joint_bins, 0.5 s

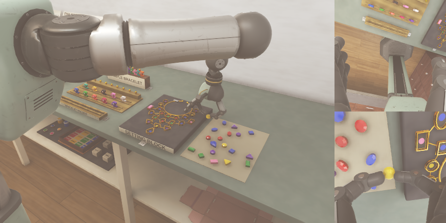R joints 93 64 -108 91 -72 3 44, 517 -426 55, 2 6 -100, 28 96 6, 12, tips 0 -17 129, 23 89 139, 0 12 131, -23 89 140. L joints 152 5 -140 72 -85 69 -139, 541 142 495, 0 0 -100, 0 -100 0, 126, tips 0 76 145, 23 -74 147, 0 -74 147, -23 -74 147. Torso joints 729. Base. Camera -313 -558 589, 80 29 -53, 33 -94 -1

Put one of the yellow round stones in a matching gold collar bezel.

121 94 129 119 134 127 144 0 128 128 128 128 128 128 128 128 128 128 128 128 128 129 130 130 128 126 130 255 128 128 128 128 128 128 128 128 128 128 128 128 129 128 128 128
